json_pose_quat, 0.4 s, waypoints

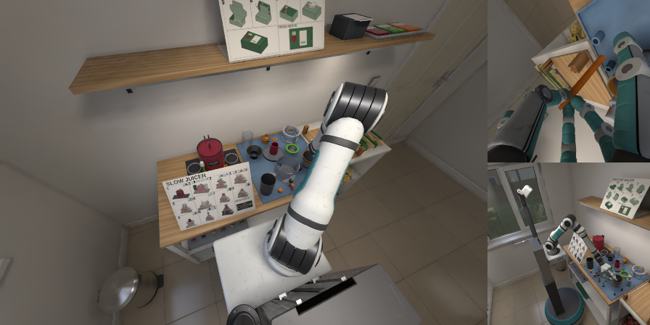R 417 -528 193, 15 -74 -65, 99 14 7, 4, tips 0 -10 146, 92 -30 144, 6 8 147, -6 8 147, -92 -30 144. Base. Head -20 52. Camera 12 158 913, 58 -21 -79, -34 -94 0
{"arm": {"position": [0.417, -0.528, 0.193], "rotation": [0.334, 0.608, 0.676, -0.250], "gripper": 0.004, "thumb": [0.000, -0.010, 0.146], "index": [0.092, -0.030, 0.144], "middle": [0.006, 0.008, 0.147], "ring": [-0.006, 0.008, 0.147], "little": [-0.092, -0.030, 0.144]}, "base": [0.000, 0.000, 0.000], "head": [-0.349, 0.907]}

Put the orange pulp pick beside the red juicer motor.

{"arm": {"position": [0.433, -0.473, 0.223], "rotation": [0.295, 0.717, 0.595, -0.210], "gripper": 0.007, "thumb": [0.000, 0.011, 0.131], "index": [0.091, -0.030, 0.144], "middle": [-0.006, -0.011, 0.132], "ring": [0.006, -0.009, 0.132], "little": [-0.091, -0.030, 0.144]}}
